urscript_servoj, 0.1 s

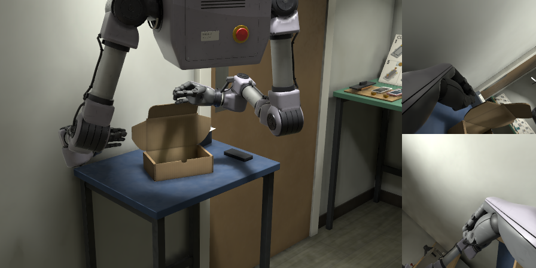R joints -14 3 117 100 -74 4, 320 -12 302, -41 91 7, 90 39 18, 0, tips 14 39 124, 21 49 125, 5 49 125, -11 51 122, -29 52 109. L joints -10 20 85 122 -51 -19, 414 165 145, 9 -100 0, -100 -9 0, 0, tips 15 -41 124, 21 -51 125, 5 -50 125, -11 -51 122, -29 -52 109. Torso joints 646. Base. Camera -1457 590 796, 88 -34 -33, -36 -93 0
servoj([-0.2450, 0.0545, 2.0367, 1.7385, -1.2957, 0.0762]) # right
rq_move(255) # right
set_thumb([0.014, 0.039, 0.124]) # right
set_index([0.021, 0.049, 0.125]) # right
set_middle([0.005, 0.049, 0.125]) # right
set_ring([-0.011, 0.051, 0.122]) # right
set_little([-0.029, 0.052, 0.109]) # right
servoj([-0.1680, 0.3542, 1.4819, 2.1361, -0.8921, -0.3255]) # left
rq_move(255) # left
set_thumb([0.015, -0.041, 0.124]) # left
set_index([0.021, -0.051, 0.125]) # left
set_middle([0.005, -0.050, 0.125]) # left
set_ring([-0.011, -0.051, 0.122]) # left
set_little([-0.029, -0.052, 0.109]) # left
set_torso([0.646])
set_base([0.000, 0.000, 0.0000])

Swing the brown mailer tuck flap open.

servoj([-0.2460, 0.0609, 2.0018, 1.7727, -1.2902, 0.0777]) # right
set_thumb([0.014, 0.042, 0.122]) # right
set_index([0.021, 0.051, 0.125]) # right
set_ring([-0.012, 0.050, 0.122]) # right
set_little([-0.029, 0.053, 0.109]) # right
servoj([-0.1711, 0.3551, 1.4882, 2.1353, -0.8892, -0.3221]) # left
set_thumb([0.015, -0.045, 0.123]) # left
set_index([0.021, -0.048, 0.124]) # left
set_middle([0.005, -0.049, 0.125]) # left
set_base([0.000, 0.000, -0.0001])
